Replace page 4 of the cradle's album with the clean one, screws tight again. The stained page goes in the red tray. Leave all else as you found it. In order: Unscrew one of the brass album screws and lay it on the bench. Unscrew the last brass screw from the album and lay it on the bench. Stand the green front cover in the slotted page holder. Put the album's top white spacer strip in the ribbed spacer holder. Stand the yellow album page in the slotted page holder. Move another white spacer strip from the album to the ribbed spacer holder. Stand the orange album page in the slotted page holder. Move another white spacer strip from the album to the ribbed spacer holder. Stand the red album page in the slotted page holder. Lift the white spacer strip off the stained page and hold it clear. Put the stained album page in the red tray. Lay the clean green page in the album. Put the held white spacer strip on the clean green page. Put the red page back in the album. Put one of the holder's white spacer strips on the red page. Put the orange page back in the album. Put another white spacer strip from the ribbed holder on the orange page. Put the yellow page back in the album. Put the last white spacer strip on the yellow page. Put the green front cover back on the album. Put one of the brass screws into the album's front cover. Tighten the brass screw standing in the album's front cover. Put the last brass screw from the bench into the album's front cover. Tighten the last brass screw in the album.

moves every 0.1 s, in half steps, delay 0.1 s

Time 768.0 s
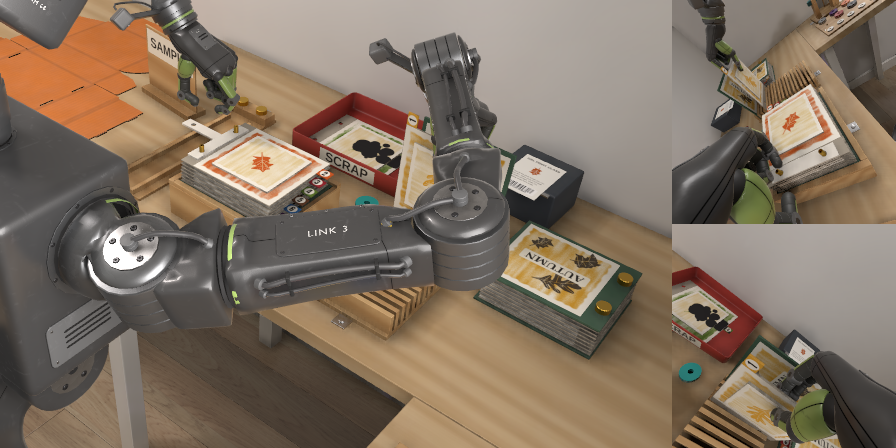C538 R552664508497600498559503581002t515537625i523554625m506554625r490541557l479541552e540624412 L459675549500600500407500536019t517477607i517430607m506456574r490460566l479460559e363622549

R492426506496514517500r499501499l500501499 L481514584500438500500
R485422507496524527500 L488522583500436500500e489486493
R474424509494530534500 L492524575500434500500e499478493
R458434512494534539500 L495528559500434500500
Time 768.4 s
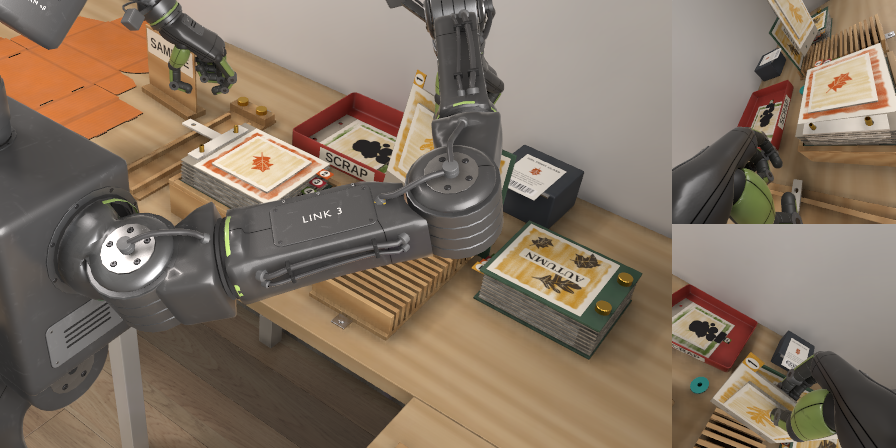C538 R547646510475597497571520567002t515538625i523555625m506554625r490542556l478542551e538617419 L456681569500600500401500483019t517477607i517430607m506456574r490460566l479460559e359619548

R445450515492538543500 L497534547500436500500e513490500
R436462514493540545500 L498540535501436502500e515508506
R432470515492540546500 L502542527501436502500e525512508
R428478513493540548500 L504542523502438499500e529518510
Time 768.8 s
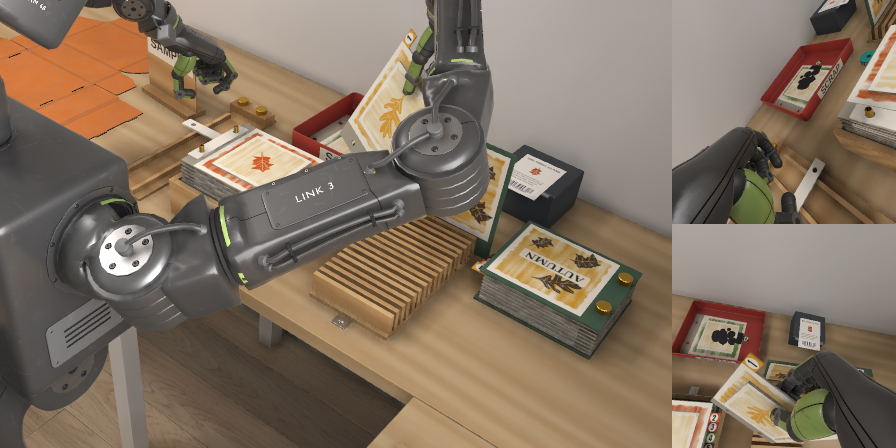C538 R534639513448585503576545546002t515538625i523555625m506554625r490542556l478542551e535613427 L455689576499600500416499445019t517477607i517430607m506456574r490460566l479460559e362619549

R427486512493540548500 L502544522502442499500e530526511
R428502508492540546500e501506502 L502544514502456499500
R429518505492540546500e508514494 L501540510500470500500
R427534503493542548500 L499532506500484500500
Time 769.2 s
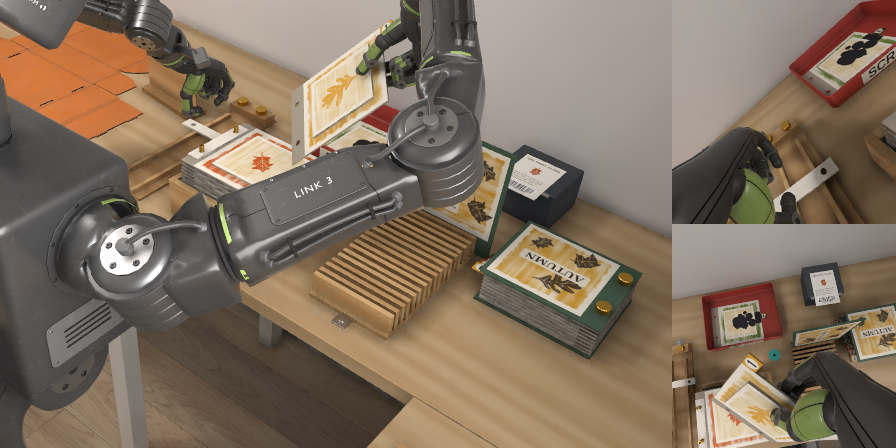C538 R515639516423561521564575518002t515538625i523555625m506554625r490542556l478542551e535614428 L456699580500600500440500420019t517477607i517430607m506456574r490460566l479460559e368624551

R428548501493542548500 L498522501
R432554500493540545500 L499510498
R436556499493536542500
R448558500495530535500
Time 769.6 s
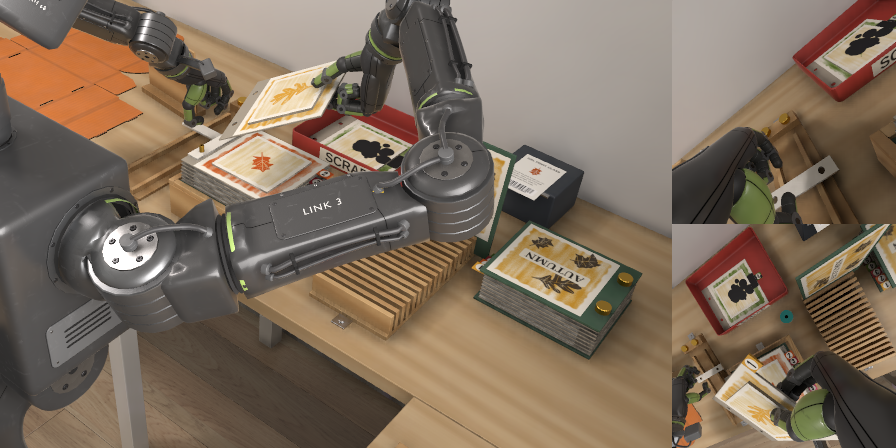C538 R501650517416536541539592498002t515537625i523555625m506553625r490542556l478542551e539623423 L456701580500600500441500419019t517477607i517430607m506456574r490460566l479460559e369626551

R460560499496526529500
R473562499496522524500e509530482
R480560498497518518500
R485552497497514515500
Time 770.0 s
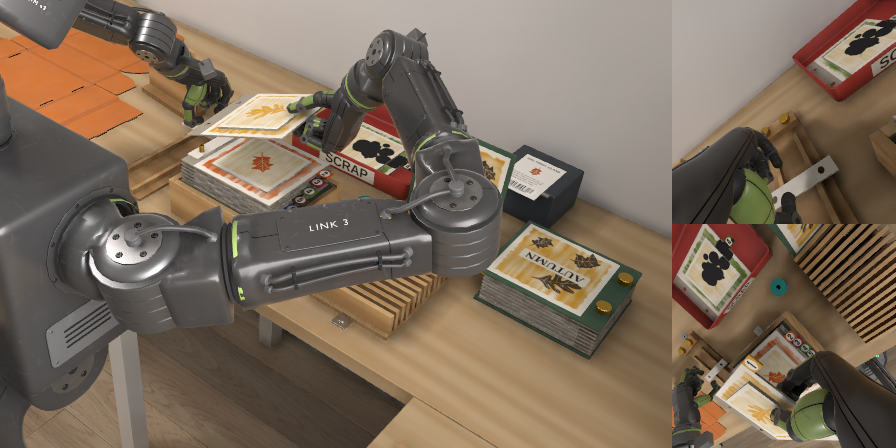C538 R495663518419524553523597491002t515537625i523555625m506553625r490542556l478542551e541629419 L456701580500600500441500419019t517477607i517430607m506456574r490460566l479460559e369626551

R487548497497512513500
R490536498499508508500t500515494r500501500
R494522499499504506500
R496510498500502503500
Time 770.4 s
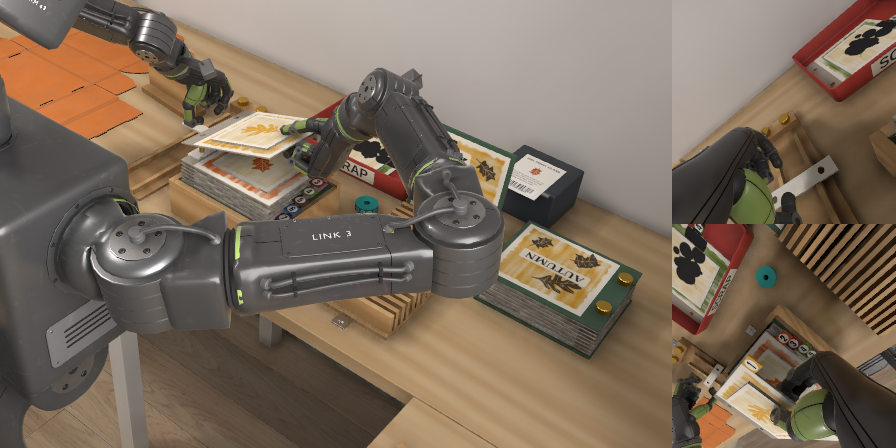C538 R494669518420520557516598489002t515537624i523554625m506553625r490543556l478542551e542634417 L456701580500600500441500419019t517477607i517430607m506456574r490460566l479460559e369626551

hold
hold
hold
R499500498503500500500 L499504498
R499504498 L500512500500498500500
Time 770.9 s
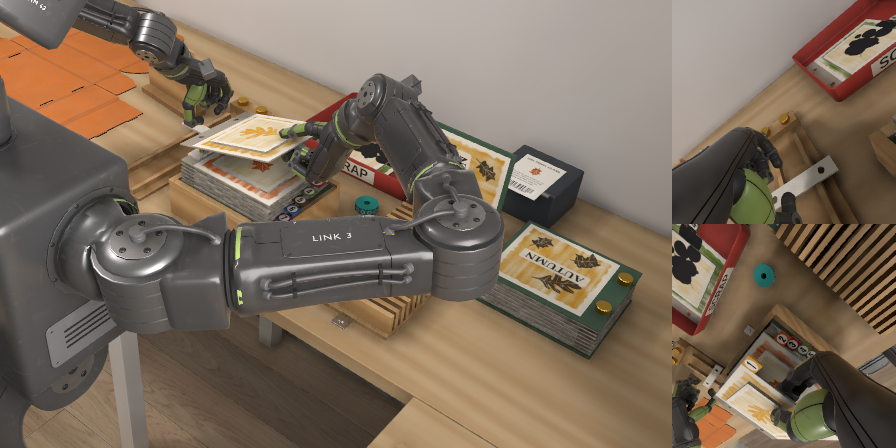C538 R493670518420519558516598489002t515537624i523554625m506553625r490543556l478542551e542635417 L456701580500600500441500419019t517477607i517430607m506456574r490460566l479460559e369626551

R500512497504500499500 L500520500
R499514498507502499500 L500526500
R497512497507502499500 L500526500
R497508497504500499500 L500520500
